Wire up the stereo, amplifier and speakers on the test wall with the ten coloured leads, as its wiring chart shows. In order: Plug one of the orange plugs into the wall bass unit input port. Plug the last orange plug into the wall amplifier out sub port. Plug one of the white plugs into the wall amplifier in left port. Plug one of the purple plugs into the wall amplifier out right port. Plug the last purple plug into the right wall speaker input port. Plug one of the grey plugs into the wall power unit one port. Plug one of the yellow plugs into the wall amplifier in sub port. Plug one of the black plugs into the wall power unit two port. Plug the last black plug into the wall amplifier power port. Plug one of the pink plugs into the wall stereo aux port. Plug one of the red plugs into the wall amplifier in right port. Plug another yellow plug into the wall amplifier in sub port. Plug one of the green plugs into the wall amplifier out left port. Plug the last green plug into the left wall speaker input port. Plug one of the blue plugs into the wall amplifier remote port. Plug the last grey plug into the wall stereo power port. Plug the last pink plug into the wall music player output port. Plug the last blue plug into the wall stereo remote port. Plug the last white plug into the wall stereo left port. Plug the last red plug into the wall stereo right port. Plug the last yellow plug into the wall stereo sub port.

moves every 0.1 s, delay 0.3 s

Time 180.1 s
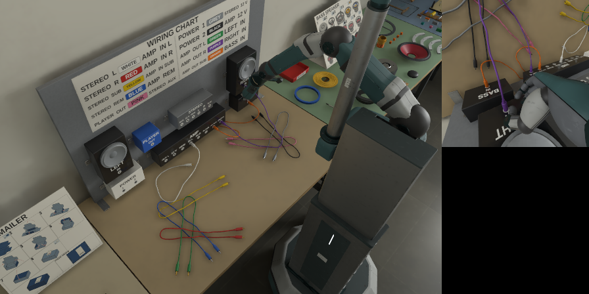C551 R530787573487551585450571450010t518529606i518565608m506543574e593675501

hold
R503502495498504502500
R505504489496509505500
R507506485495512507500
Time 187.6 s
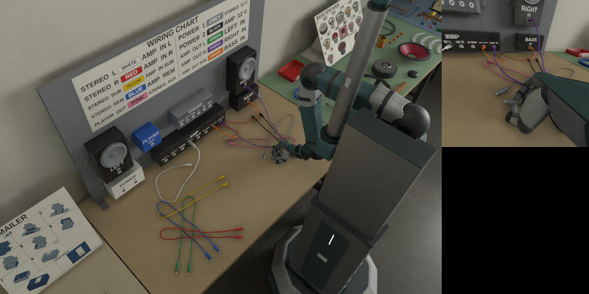C551 R560835507440579487478499598001t518534606i518557608m506543569e581711502

hold
hold
R500501500500500500500
R500500500t500504498i501496498m500501499
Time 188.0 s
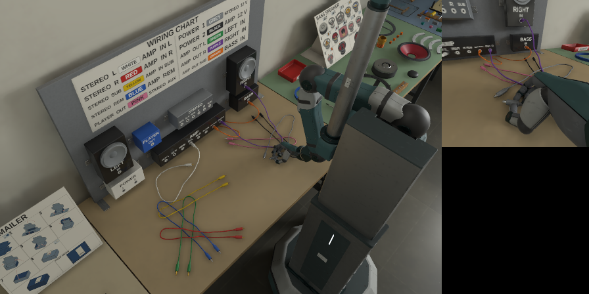C551 R560834507434574488482500598001t518534606i518557608m507543569e581713502

R500498500t500506497i501494497m500500497
R500495500t500505498
R500492499m500500497
R500490499i501495498m500500497
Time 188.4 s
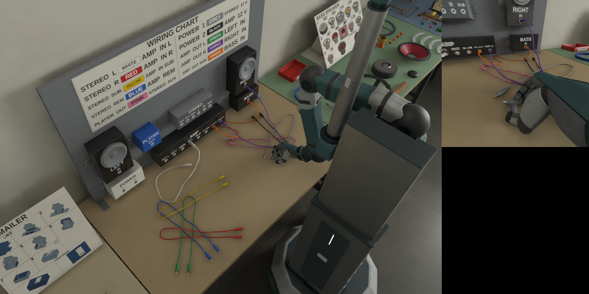C551 R560834507434574488483500598001t518534606i519557608m507543569e582713502

R500487500
R500485500m500501498
R500484500
R500484500
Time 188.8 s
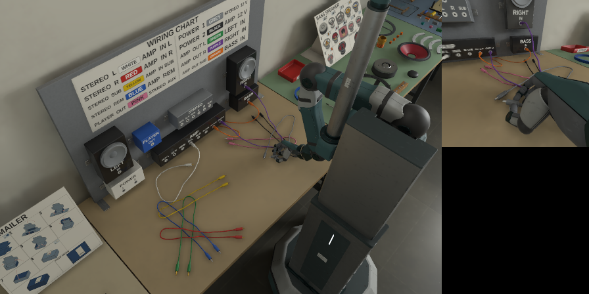C551 R560831507434574488482500598001t518534606i519556608m507544565e581710502

R500487500
R500491500
R500495500
hold
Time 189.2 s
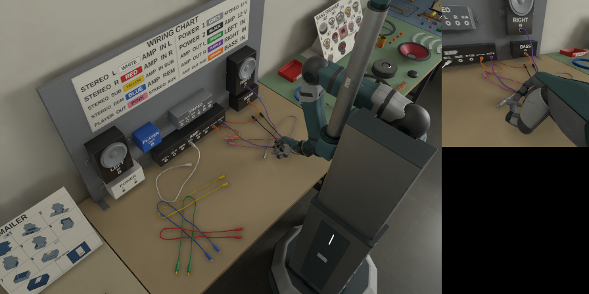C551 R560825507434574488483500598001t518534606i519556608m507545563e582703501

hold
hold
hold
hold
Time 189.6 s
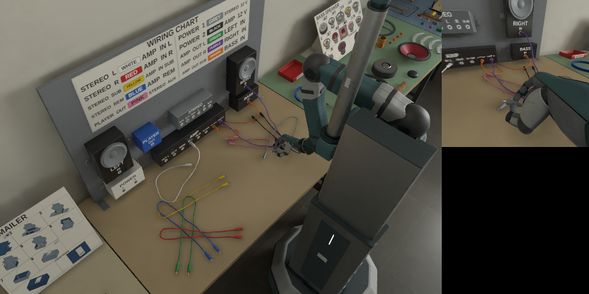C551 R560822507434574488483500598001t518534606i519556608m507545563e582700501

hold
R500499500500500501500
R498490505500503504500
R497481511500505509500
R495472516501507513500
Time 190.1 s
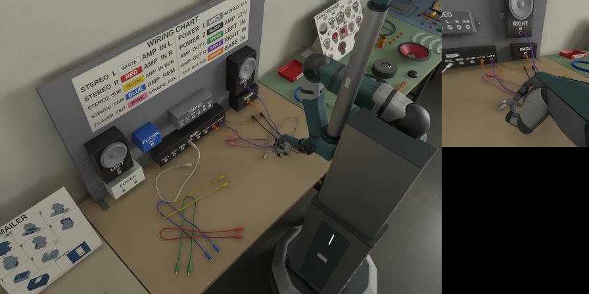C551 R560822507434574488483500598001t518534606i519556608m507545563e582701501

R494466520501508516500t500506497i501495497
R492460525501509519500
R492456527501510522500t500507497i501494497
R492451528501509524500t501508496i502492496
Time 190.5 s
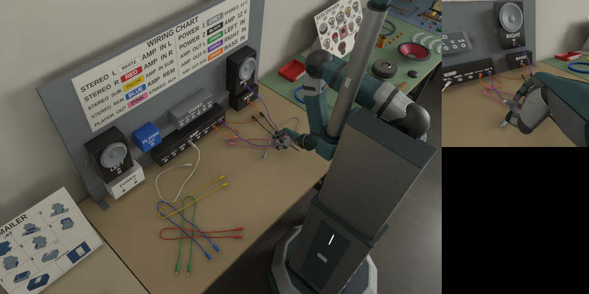C551 R557812513423564495491497600001t518534606i519556608m507545563e584698502

R493448527502508524500t501509495i502491495
R495446524502506523500t501510494i501490494
R497444521502505523500t501512494
R499443519502504522500i502490494
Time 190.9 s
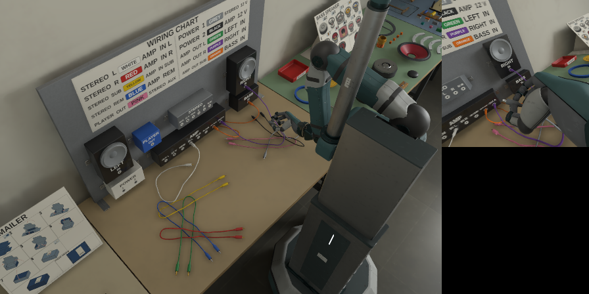C551 R553791525407536507506496600001t518534606i520556608m507545563e588691505

R499442519502503521500
R499442518502502521500
R499443518502501521500
R499442517502500519500
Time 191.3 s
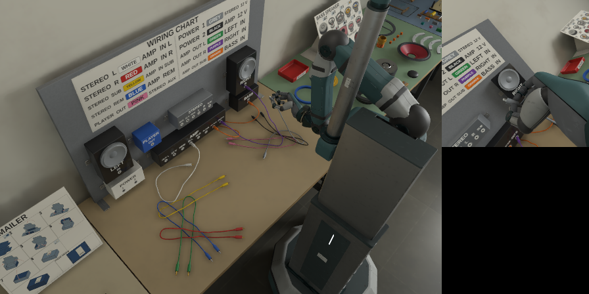C551 R552765534401503514514496599001t518535606i520556608m507545563e592681505

R499441514502500516500
R500439509502499512500
R501437505501499508500
R501437502501499505500
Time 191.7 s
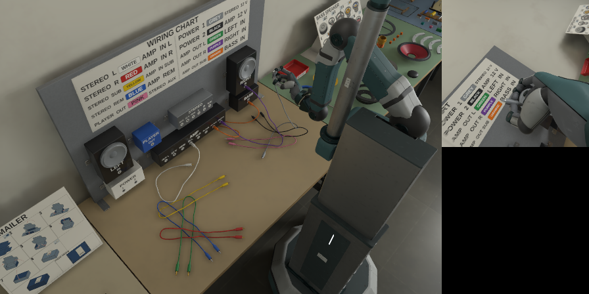C551 R551738542404475515516498599000t517534607i523555608m507545563e598668502

R501438500501500503500
R502439498501500502500
R504440497500500502500t504512493i498489493
R505443495
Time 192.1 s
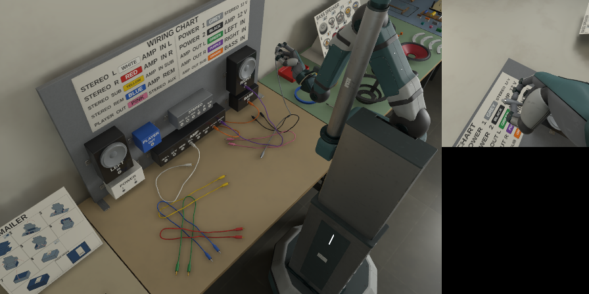C551 R551710544408464513515498599000t517535607i523555608m507545563e609650491

R507449493
R507455493t502511494i502490494
R506460494
R506466495
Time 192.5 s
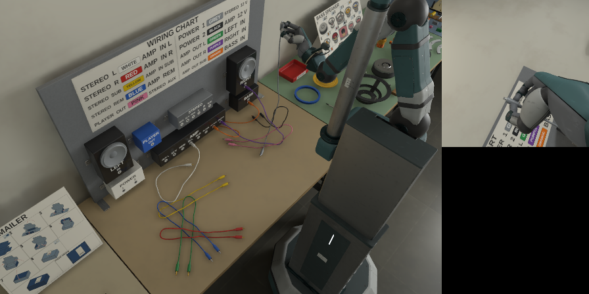C551 R553685542408462513515498599000t519535606i519555608m507545563e625635474

R505471495
R504477496
R503483498
R505490501501501501500
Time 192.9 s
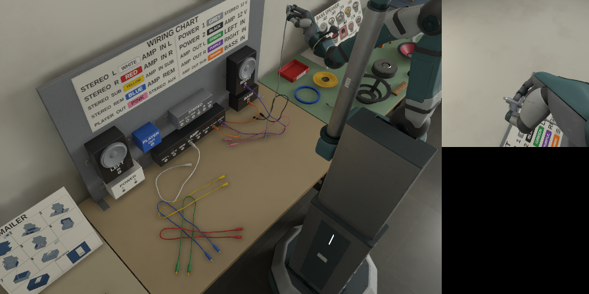C551 R555668539408462513515498599000t519535606i519555608m507545563e638629460

R507496503501502501500
R511500506501503501500
R515500508502504502500
R519500511502505502500
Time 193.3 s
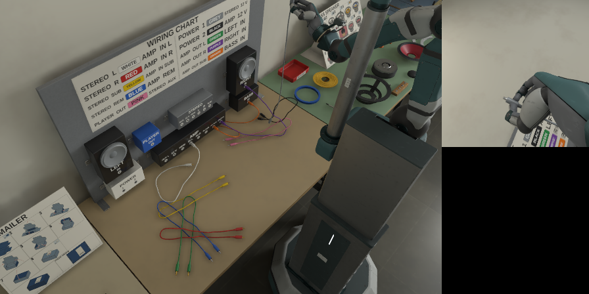C551 R557662539409461514516498599000t519535606i519555608m507545563e644628454

R522500513502506502500
R526500515503507503500
R530500517504508503500
R531501519504509503500
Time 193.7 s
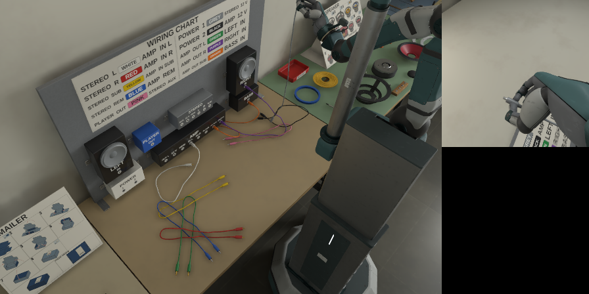C551 R564662543411459518522496597000t519535606i519555608m507545563e644628455

R531500519504509503500
R531500518504508503500
R532500518504508503500
R532500518504509502500
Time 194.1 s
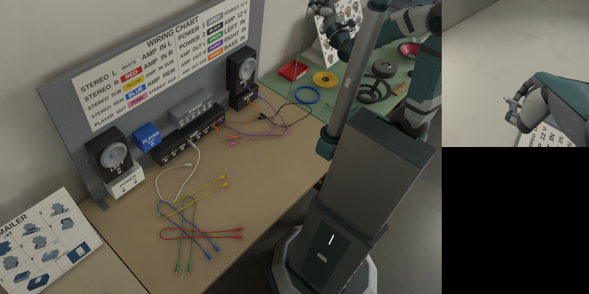C551 R577662550415454526533491594000t519535606i519555608m507545563e643628457

R532500518504509502500
R529499517504508502500
R525500515503507502500
R522500512503505502500
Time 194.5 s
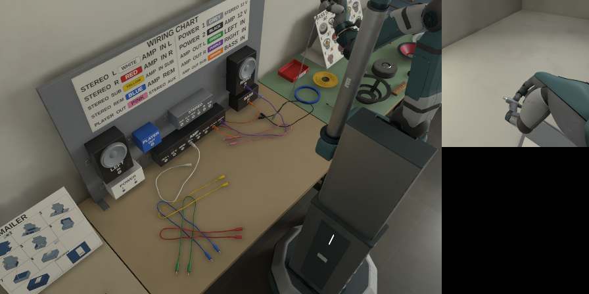C551 R590662558420450533545487588000t519535606i519555608m507545563e642629462

R518500510502504502500
R514500508502503501500
R510499505501503500500
R506500503
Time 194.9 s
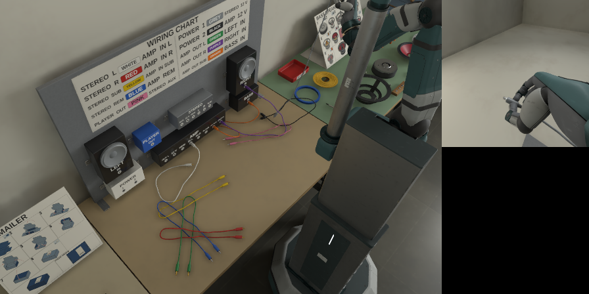C551 R600662564424446538553484583000t519535606i519555608m507545563e642630467

hold
Rt500511495
hold
hold
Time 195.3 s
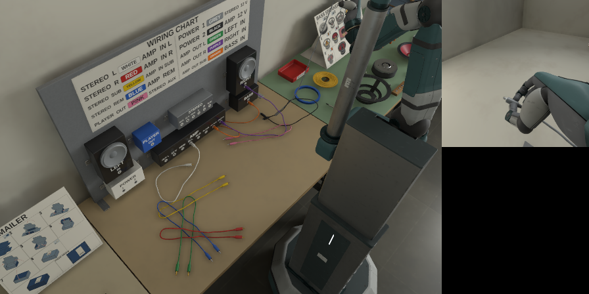C551 R603662566426446539556483581000t519535606i519555608m507545563e642630469

hold
B498500500
B492500500
B484500500
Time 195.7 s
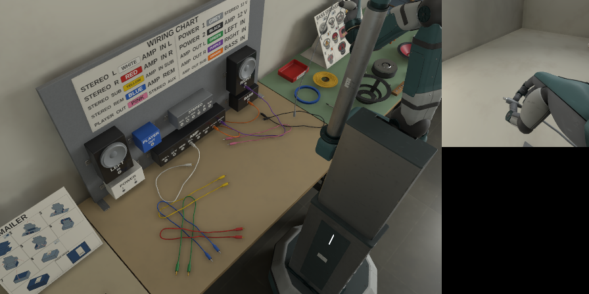C551 R603662566426446540556483581000t519535606i519555608m507545563e642630469

R498499497501500500500 B476500500
B469500501
B461500501
B455500501
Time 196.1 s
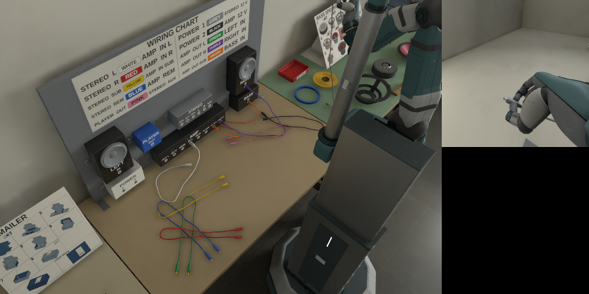C551 R600662563426446539556483581000t519535606i519555608m507545563e640630466

B449500500
B444500501
B439500501
B436500501
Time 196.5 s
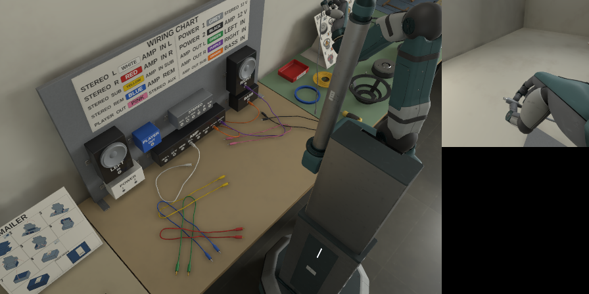C551 R587662550426445539556482581000t519535606i519555608m507545563e628630455

B433500501
B431500501
Rt501510495i502489493 B430500501
B430500501
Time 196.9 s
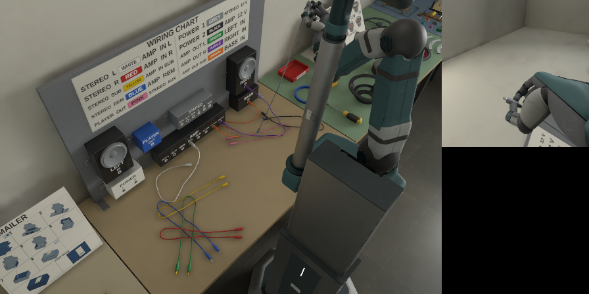C551 R567662531426445539555482581000t519535606i519555608m507545563e609630437

B430500501
B432500501
B434500501
B439500501
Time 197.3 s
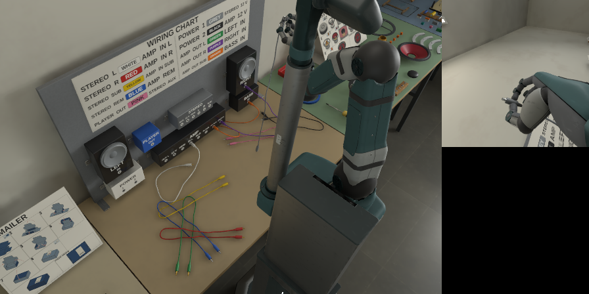C551 R545662509426445539555482581000t518534607i523555608m507545563e587630415

R501500501 B443500501
B448500500
Rt503512494 B454500500
B461500501
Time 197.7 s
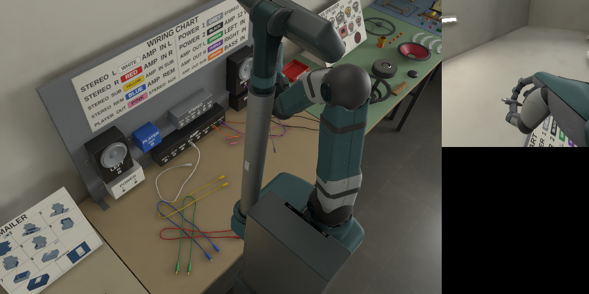C551 R525661489426445538555482582000t518534607i524555608m507545563e566630395

B467500501
B474500500
Ri497489492 B482500500
B491500500
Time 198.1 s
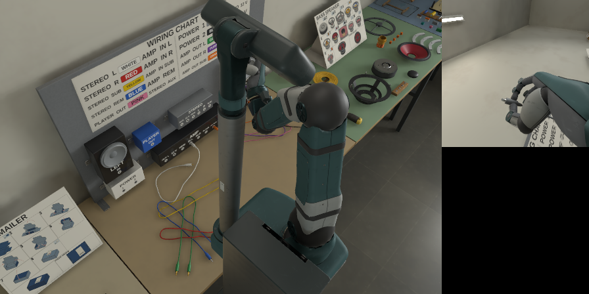C551 R511661475426445538555482582000t518534607i524555608m507545563e552630380

hold
hold
hold
hold
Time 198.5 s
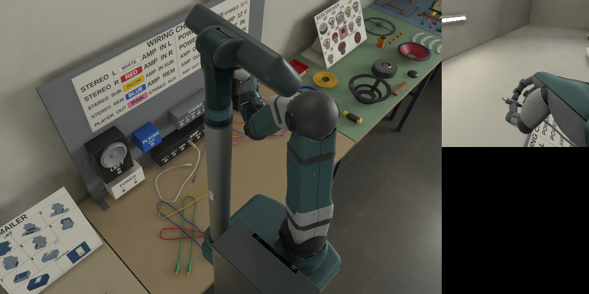C551 R506661470425445538555482582000t518535607i522555608m507545563e546630374

hold
Rt504511494
hold
hold
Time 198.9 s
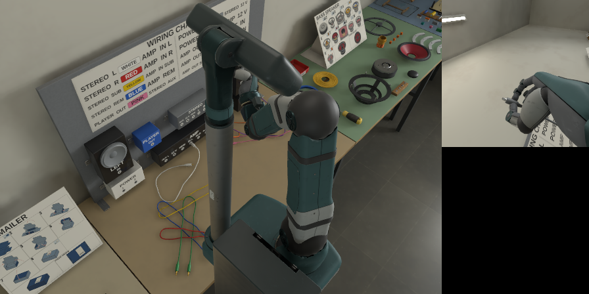C551 R506661470426445538555482582000t518535607i522555608m507545563e546630374

hold
R500508500
R500516500
R500517500
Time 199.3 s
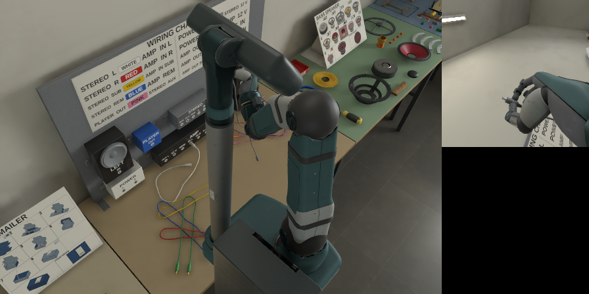C551 R506662471426445538555482582000t519535606i522555608m507545563e546630374

R500514500
R500512499
R500511499
R500510500
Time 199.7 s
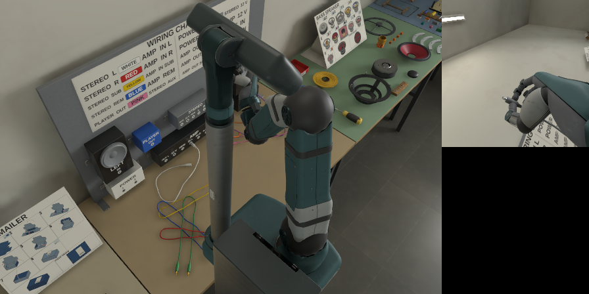C551 R506668471425445538555482582000t520535606i522555608m507545563e544631379

R500511500
R500513500
R499514501
R496510507496500499500
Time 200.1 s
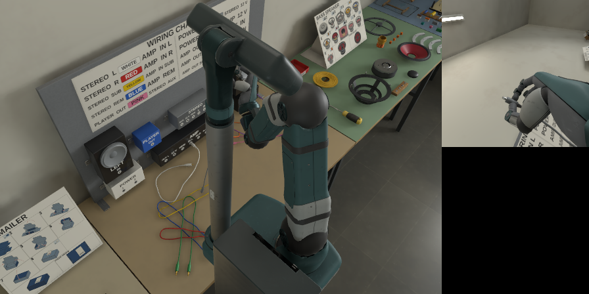C551 R506672471426445538555482582000t520535606i522555608m507545563e543633383

R494505512491499497500
R493503510487499496500
R494504507484499494500
R494506506480499493500
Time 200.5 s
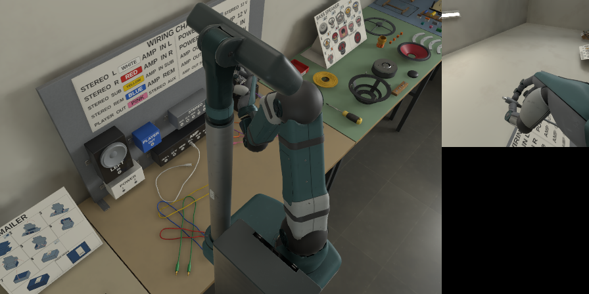C551 R505678473425448540554485583000t520535606i522555608m507545563e541635388

R494506504477499492500
R496507498475499491500
R498507492474499490500
R499507489473499490500
